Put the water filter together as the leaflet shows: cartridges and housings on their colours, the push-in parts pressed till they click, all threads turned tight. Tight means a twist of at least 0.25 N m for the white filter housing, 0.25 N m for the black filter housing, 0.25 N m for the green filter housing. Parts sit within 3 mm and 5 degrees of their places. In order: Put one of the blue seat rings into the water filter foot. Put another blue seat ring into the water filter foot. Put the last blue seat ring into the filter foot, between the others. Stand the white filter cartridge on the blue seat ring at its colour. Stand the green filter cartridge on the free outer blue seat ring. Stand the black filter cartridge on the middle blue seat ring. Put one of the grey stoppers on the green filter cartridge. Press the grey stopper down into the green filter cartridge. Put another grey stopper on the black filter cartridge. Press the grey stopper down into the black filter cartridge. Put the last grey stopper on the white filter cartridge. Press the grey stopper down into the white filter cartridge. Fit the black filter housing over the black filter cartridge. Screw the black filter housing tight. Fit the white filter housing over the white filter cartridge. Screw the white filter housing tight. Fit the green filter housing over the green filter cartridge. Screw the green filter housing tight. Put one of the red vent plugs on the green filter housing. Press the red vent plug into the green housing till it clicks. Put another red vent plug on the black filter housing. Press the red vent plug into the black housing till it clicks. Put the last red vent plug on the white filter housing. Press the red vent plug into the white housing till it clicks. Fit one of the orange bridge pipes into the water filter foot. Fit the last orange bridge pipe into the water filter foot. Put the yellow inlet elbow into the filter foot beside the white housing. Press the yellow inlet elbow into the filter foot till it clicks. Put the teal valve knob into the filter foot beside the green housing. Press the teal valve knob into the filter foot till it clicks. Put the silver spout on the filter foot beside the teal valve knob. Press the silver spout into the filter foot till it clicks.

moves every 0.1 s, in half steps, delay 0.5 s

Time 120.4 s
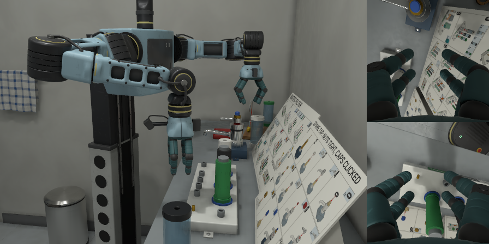C514 R499580446500600500488500599046t519469631i519531631m481531631r481469631e425511434 L564556551500600500599500513040t519528631i519472631m481472631r481528631e558512627

L552522608
L554522611
L556522610
L556524610
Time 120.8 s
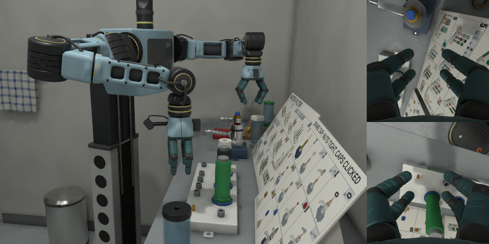C514 R499580446500600500488500599046t519469631i519531631m481531631r481469631e425511434 L566557556500600500599500513040t519528631i519472631m481472631r481528631e557512630

L556526610
L554528611
L553530610
L552534608
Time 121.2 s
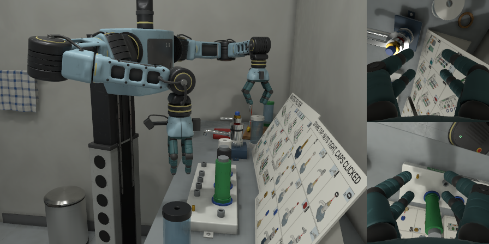C514 R499580446500600500488500599046t519469631i519531631m481531631r481469631e425511434 L577561577500600499599500513040t519528631i519472631m481472631r481528631e548513647

L552538608
L551542606
L549548605
L547552601
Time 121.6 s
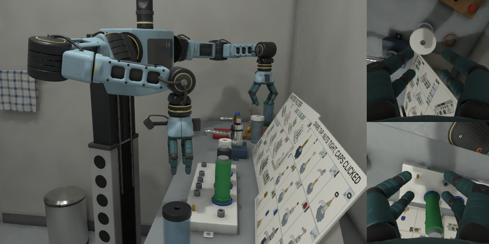C514 R499580446500600500488500599046t519469631i519531631m481531631r481469631e425511434 L587566594500600499599500513040t519528631i519472631m481472631r481528631e542513655

L546558600
L544562596
L540570592
L537572584e522514482
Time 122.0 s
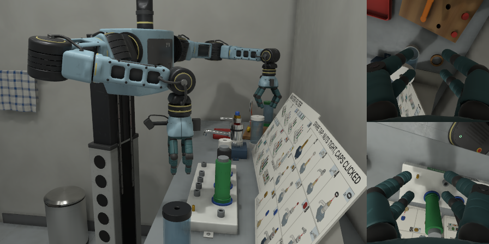C514 R499580446500600500488500599046t519469631i519531631m481531631r481469631e425511434 L598574615500600499599500513040t519528631i519472631m481472631r481528631e536514661

L529570565
L520562542
L509540520
L502518506
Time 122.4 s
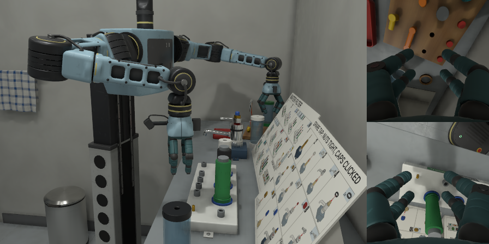C514 R499580446500600500488500599046t519469631i519531631m481531631r481469631e425511434 L606586633499600499599501513040t519528631i519472631m481472631r481528631e536516660

hold
hold
L499498498500500500500
hold
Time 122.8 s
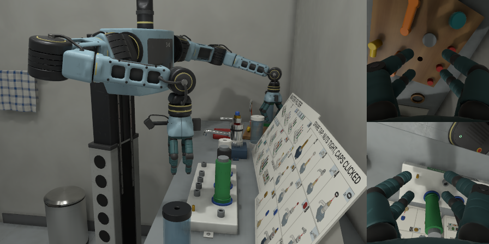C514 R499580446500600500488500599046t519469631i519531631m481531631r481469631e425511434 L611596642500600500599500513040t519528631i519472631m481472631r481528631e539518658

hold
L497518500
L497538500
L497552500
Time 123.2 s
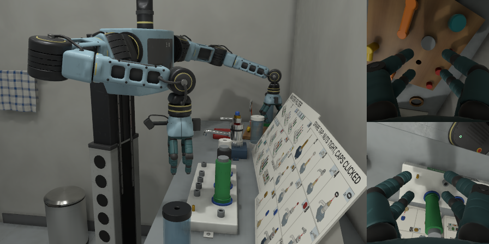C514 R499580446500600500488500599046t519469631i519531631m481531631r481469631e425511434 L611597643500600500599500513040t519528631i519472631m481472631r481528631e539519657

L497554500
L499546498
L497536500
L497520500
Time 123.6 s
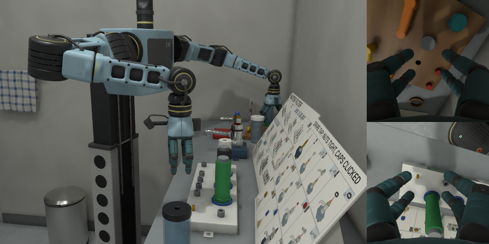C514 R499580446500600500488500599046t519469631i519531631m481531631r481469631e425511434 L611600643500600500599500513040t519528631i519472631m481472631r481528631e540520656

hold
Li500501500
hold
Lr500499500
